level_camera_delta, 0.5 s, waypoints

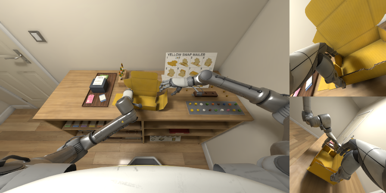R 153 508 435, -43 90 10, -89 -44 10, 80, tips 11 3 134, 25 98 136, 7 99 135, -12 99 132. L -103 604 442, -2 96 27, 5 27 -96, 102, tips 9 6 133, 25 -111 135, 7 -113 135, -12 -111 131. Base. Head 0 52. Camera 667, 0 79 62, 100 0 0

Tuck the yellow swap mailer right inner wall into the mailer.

R499539504495498505499t500501500i500500500m500501500r500500500 L500510500495500499485t500499500i500500500m500511503r500500500 B500500500
